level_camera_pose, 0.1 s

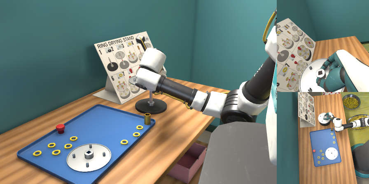R 30 347 970, -47 68 56, 77 1 64, 11, tips 15 29 124, 15 65 125, 7 44 63, -10 42 57, -22 42 51. Base. Camera 502, 0 39 92, 100 0 0
R507587492453568556577501564011t500500500i500500500m500500500r500500500l500500500 B500500500

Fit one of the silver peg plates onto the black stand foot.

R513588497457568559581500559000t504532486i506469486r499501499
